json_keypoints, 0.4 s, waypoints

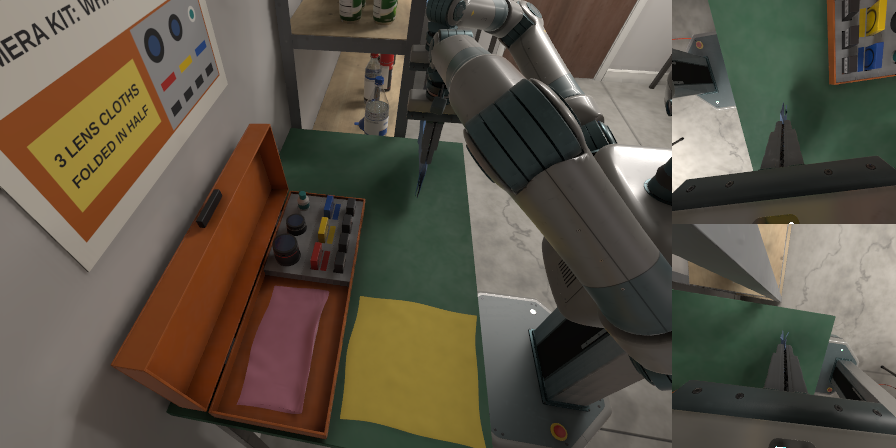R 438 -406 952, 0 2 -100, -100 0 0, 3. L 438 -193 951, 0 -3 -100, 100 0 0, 2. Base. Camera 535 512 1503, 12 -64 -76, -99 -17 -2
{"right": {"points": [438.7, -409.3, 1072.3, 449.6, -406.4, 952.3, 427.1, -406.5, 952.4]}, "left": {"points": [437.4, -189.0, 1071.0, 449.1, -192.8, 951.1, 426.6, -192.8, 951.1]}, "base": [0.0, 0.0, 0.000]}

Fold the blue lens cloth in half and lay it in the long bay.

{"right": {"points": [452.2, -351.0, 1102.0, 463.7, -347.6, 982.0, 440.5, -347.7, 982.0]}, "left": {"points": [451.0, -130.3, 1100.3, 463.1, -133.8, 980.4, 439.9, -133.8, 980.3]}, "base": [0.1, 0.1, 0.000]}
